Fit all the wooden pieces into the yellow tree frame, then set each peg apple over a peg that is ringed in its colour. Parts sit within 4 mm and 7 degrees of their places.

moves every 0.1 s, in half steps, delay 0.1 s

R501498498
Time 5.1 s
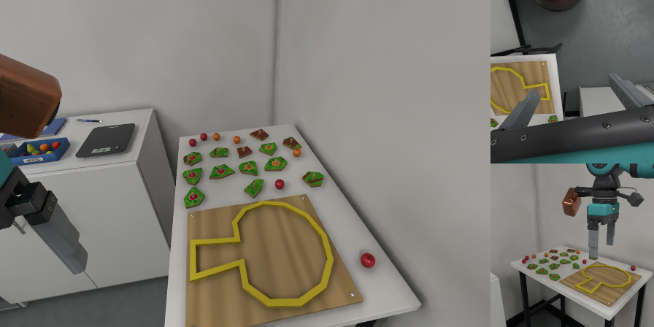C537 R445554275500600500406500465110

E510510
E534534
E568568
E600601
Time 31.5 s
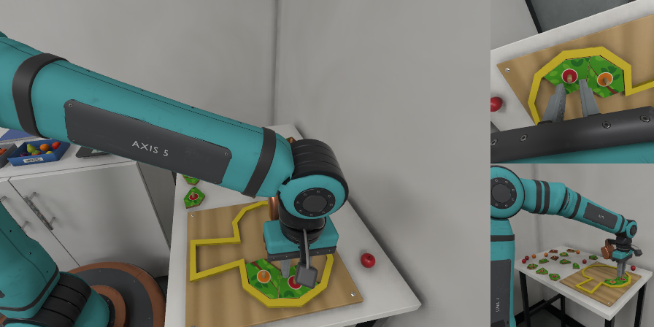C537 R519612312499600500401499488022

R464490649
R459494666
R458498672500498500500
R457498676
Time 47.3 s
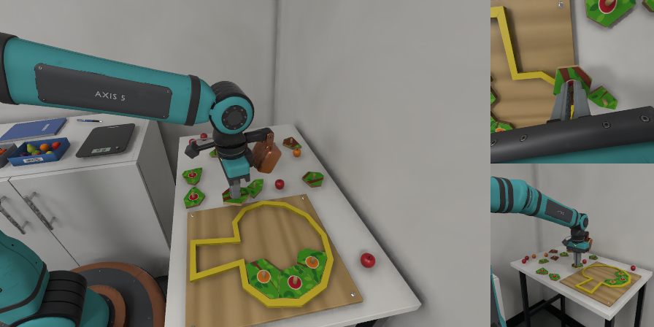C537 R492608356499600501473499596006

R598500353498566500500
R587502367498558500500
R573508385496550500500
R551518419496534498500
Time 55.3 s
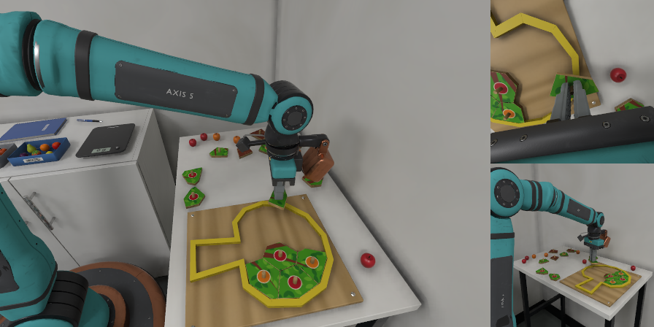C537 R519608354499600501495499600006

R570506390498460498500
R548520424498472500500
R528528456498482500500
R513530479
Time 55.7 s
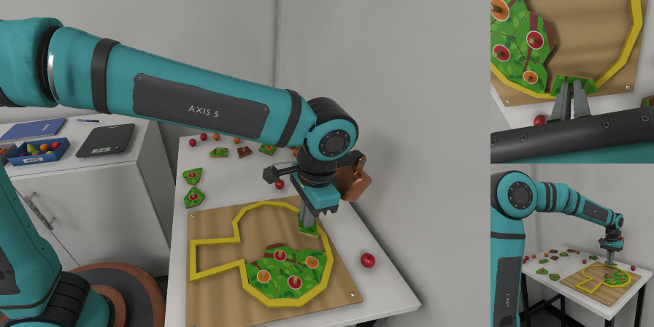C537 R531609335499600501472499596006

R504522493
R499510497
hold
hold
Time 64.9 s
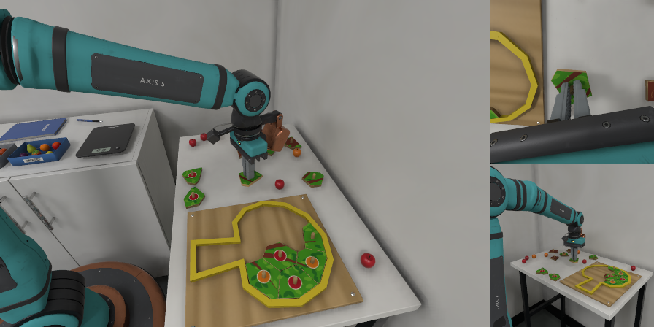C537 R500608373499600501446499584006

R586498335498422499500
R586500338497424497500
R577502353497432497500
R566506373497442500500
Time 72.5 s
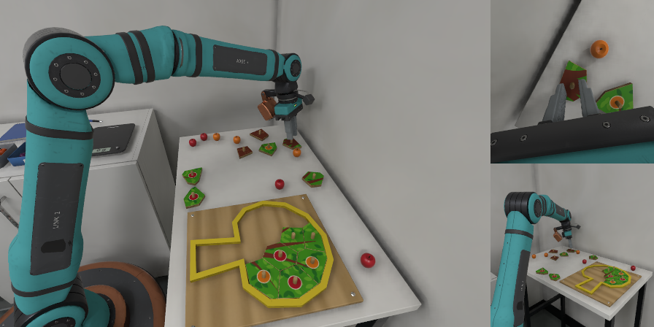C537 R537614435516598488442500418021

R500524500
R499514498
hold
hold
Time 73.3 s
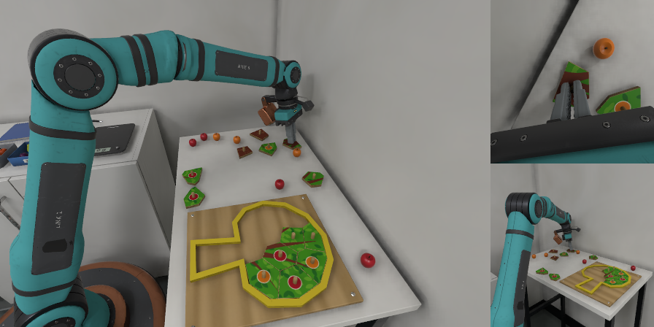C537 R538618435516598488442500418006

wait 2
R497488500
R498476497
R494454487500510500500
R489438474500522500500
R479440446500546500500
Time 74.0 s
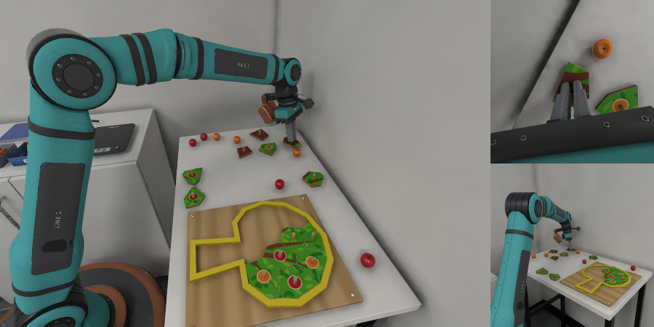C537 R538616435516598488442500419006

R472454421500568500500
R463474397500588500500
R458488384500600500500
R455494378500606500500
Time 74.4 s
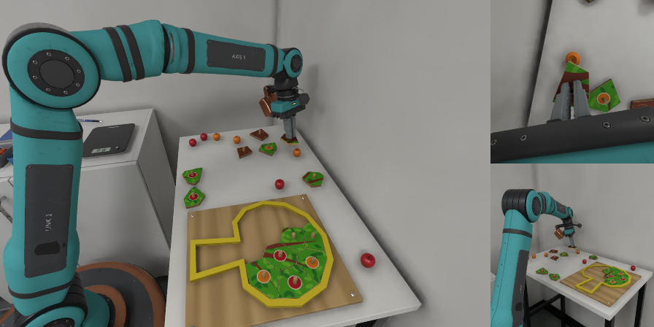C537 R534608424511598484419500442006

R454496377500608500500
R454496376499608502500
R453496376498608502500
R453498377498608502500
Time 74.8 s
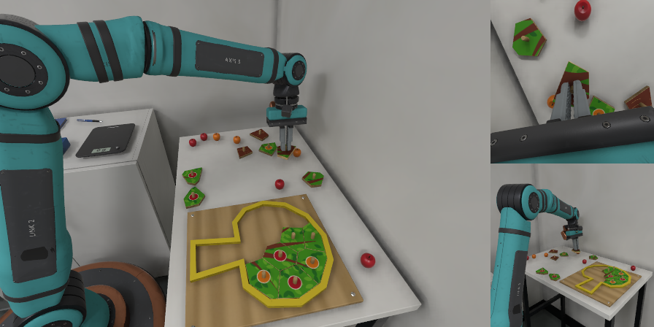C537 R527608405501598481400500497006

R452498377498610500500
R453498376498610501500
R455496378500610500500
R455496378500608500500
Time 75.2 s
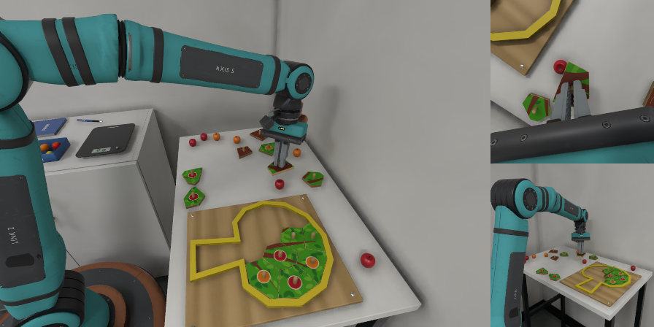C537 R520608385489598484417499555006

R453496378499608499500
R453498377497608500500
R453498378497608501500
R455496379500608500500
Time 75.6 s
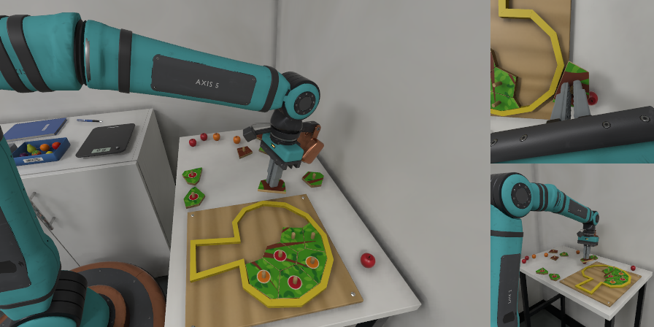C537 R512608365481598493464499593006

R455496379500608500500
R456496381498608500500
R456498383498604500500
R460502396498594500500
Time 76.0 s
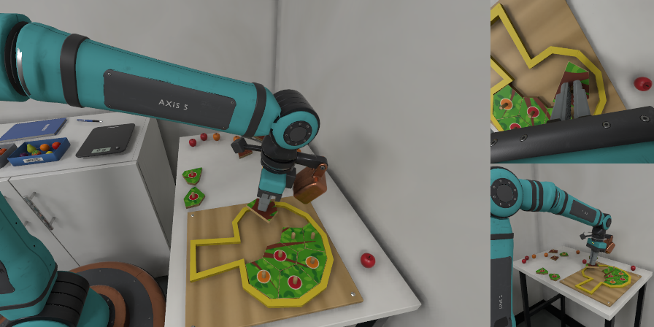C537 R506608345481598506524499597006

R466506412498578501500
R477516440498554501500
R487526465497530500500
R493526485499514498500
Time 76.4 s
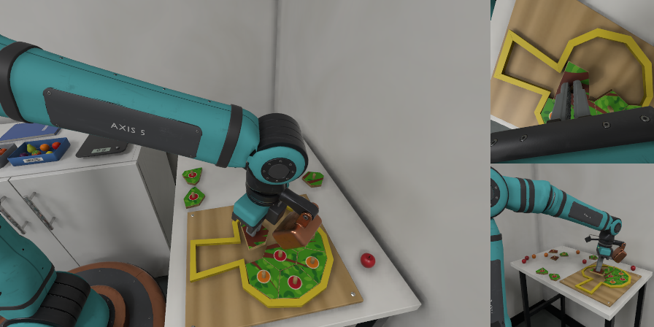C537 R500609330484598514565500576006

R496520496
R497510497
hold
R497500500
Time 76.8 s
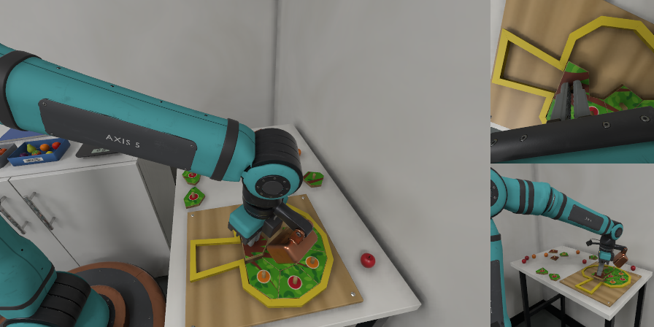C537 R500613328486598514570500572006

hold
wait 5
R497496503
hold
hold
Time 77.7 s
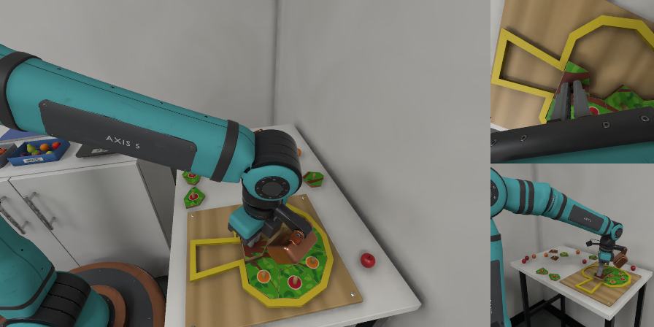C537 R500613328486598514570500572006

R497498500
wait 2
R497498500
R496500501
R496504501
R496506501
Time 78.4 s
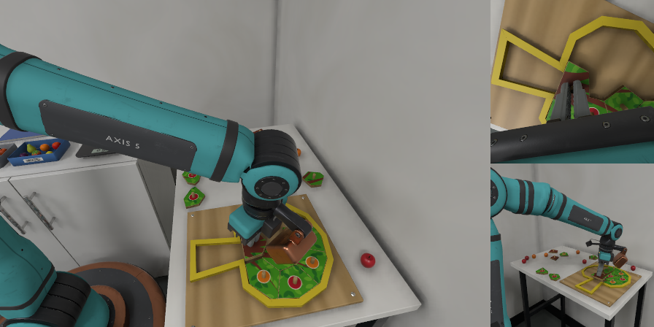C537 R499613329486598514570500572006

R497508500
R497508497
R497508497
R497508494
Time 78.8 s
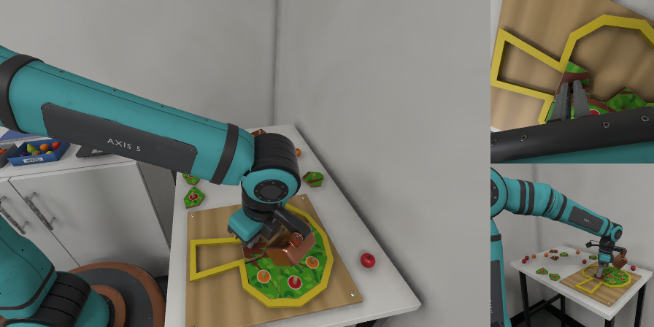C537 R499615328486598514570500572006

R497506497
hold
hold
hold
R497498500500500500516
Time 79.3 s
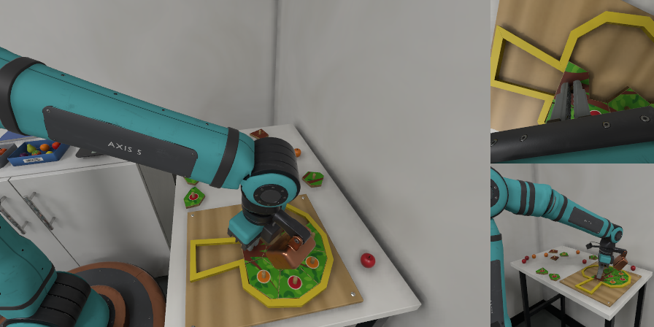C537 R499616328486598514570500572006

hold
hold
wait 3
R497490500
R497484500
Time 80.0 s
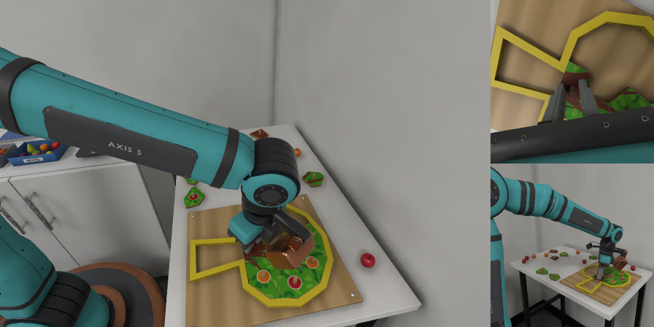C537 R499616328486598514570500572022

R491472506499498499500
R483464517499496499500
R458466543496492496500
R431476572493486493500
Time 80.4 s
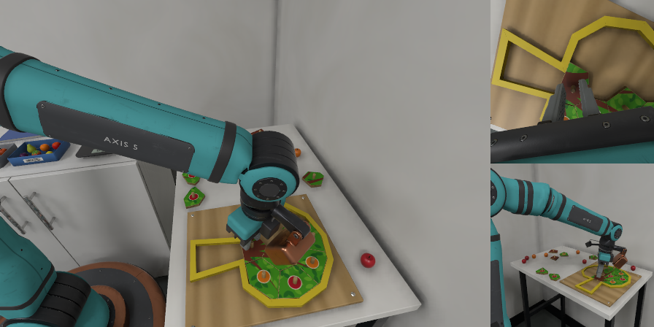C537 R498613329486598514569500572022

R402488600492480488500
R383494619491474487500
R376498626490472485500
R374502627490472485500
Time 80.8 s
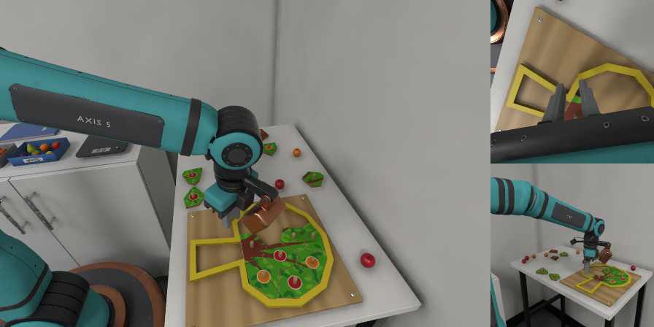C537 R486610342490599508562500578022

R380504621492474486500
R391506611494478487500
R418504584496482490500
R446502554
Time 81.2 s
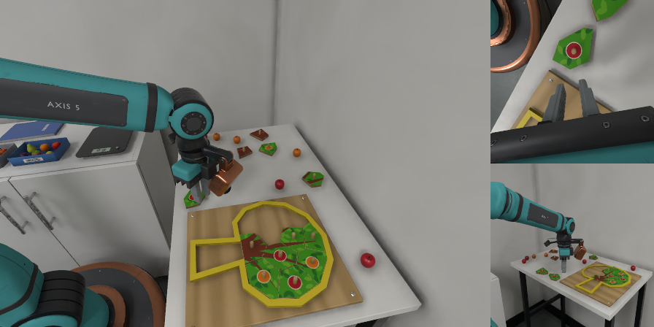C537 R466611362498600501550500587022

R471500527
hold
hold
R498498501
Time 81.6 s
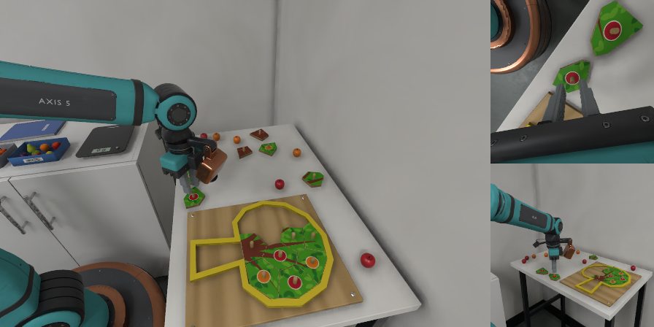C537 R460612369500600500546500589022

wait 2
R497506499
R497516499
R497528499
R497536499
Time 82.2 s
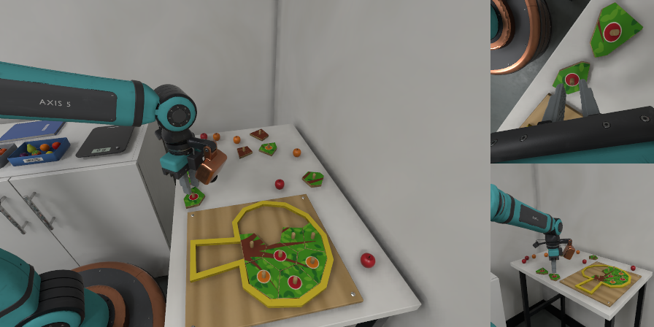C537 R460613369500600500546500589022

R497532499
R499524498
R499514498
hold
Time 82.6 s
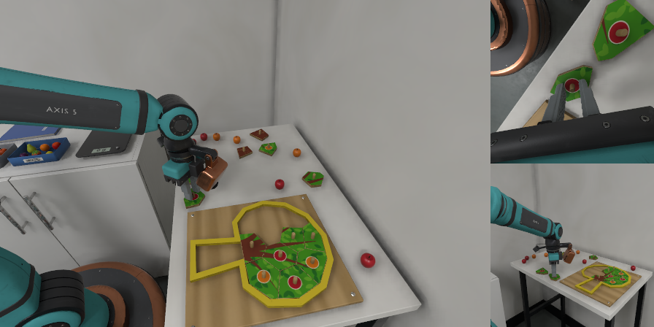C537 R459618369500600500546500589022

hold
R498498501500500500478
hold
hold
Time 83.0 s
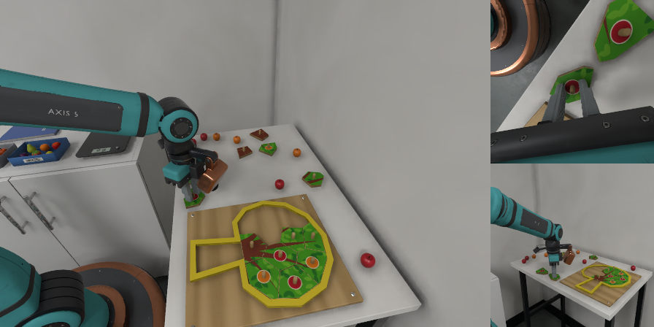C537 R459619369500600500546500589014

R499498498
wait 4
R499498498
hold
hold
R499488498
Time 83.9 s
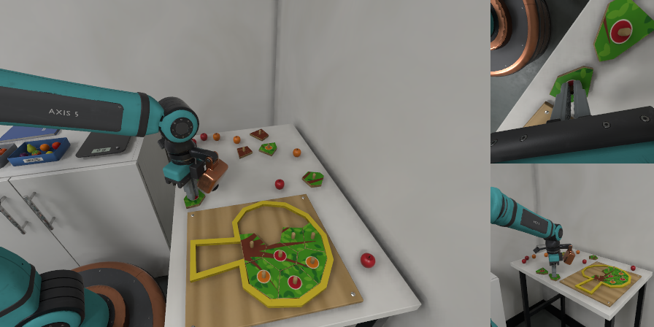C537 R460619369500600500546500589006

R503474496
R516452487500502500500
R536436475500506500500
R573442454500512500500
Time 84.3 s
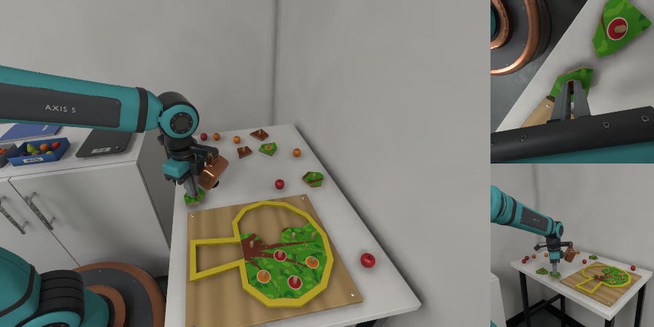C537 R461615368500600500546500589006

R605460434500518500500
R634480416499522498500
R647492406499524498500
R640498408497522499500
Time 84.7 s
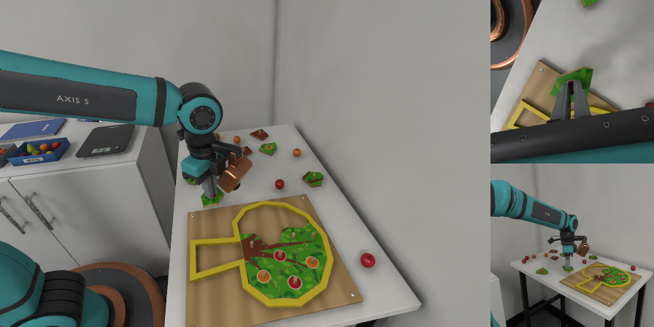C537 R478608358499600501554499584006

R621504419497520499500
R587516440
R552528463499508498500
R524530481
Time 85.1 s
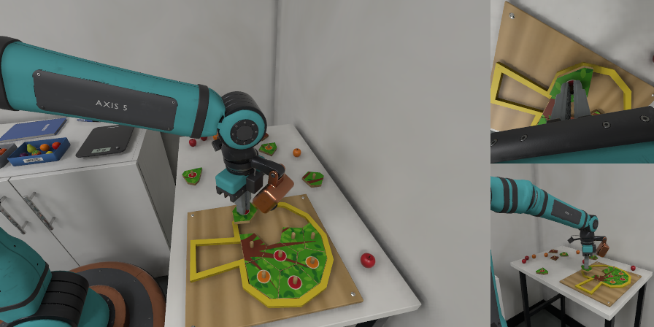C537 R496610346499600501562500578006

R509524492
hold
hold
hold
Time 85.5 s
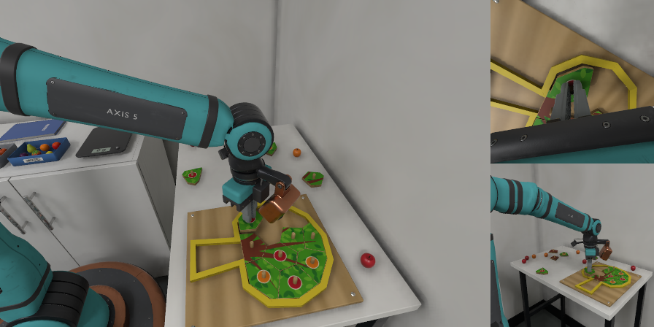C537 R499614344500600500563500577006

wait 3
R497500500
R496502501499502498500
R496504501
R497506503
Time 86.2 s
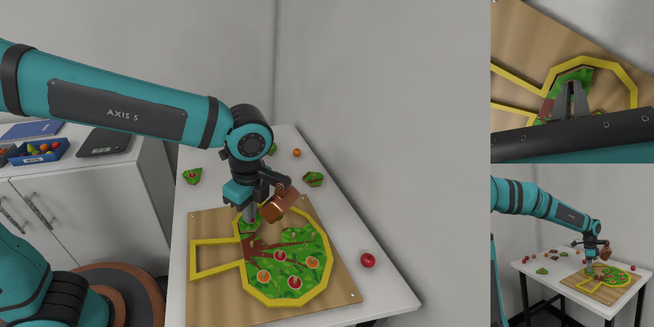C537 R499614344500600500564500577006

R497508500
R497510500
R494508499
R494508499
